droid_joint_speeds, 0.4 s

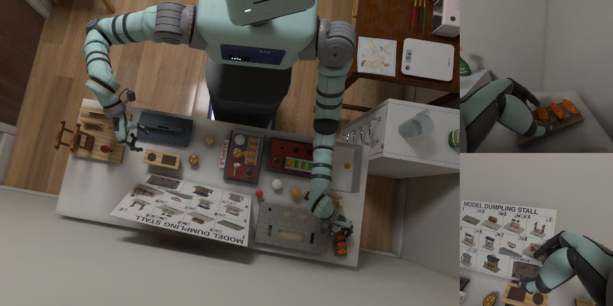R joints -6 62 31 136 100 -80 83, 389 -312 246, 17 64 -74, 97 -26 0, 26, tips 13 12 104, 12 66 105, 5 36 62. L joints 37 15 2 71 -9 -89 151, 633 405 28, 69 15 -71, 21 -98 0, 20, tips 13 -17 105, 13 -62 105, 5 -37 62. Torso joints 243. Base. Camera 528 -23 1184, -14 -1 -99, -11 99 0

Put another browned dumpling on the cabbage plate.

[0.00, 0.00, 0.01, 0.00, 0.00, 0.00, 0.00, 0.67, 0.000, 0.000, 0.000, 0.000, 0.000, 0.000, 0.000, 0.000, 0.000, -0.07, 0.04, 0.01, 0.29, 0.17, -0.08, -0.21, 0.77, 0.000, -0.001, 0.000, 0.000, 0.000, 0.000, 0.000, 0.000, 0.000, -0.001, 0.000, 0.000, 0.000]
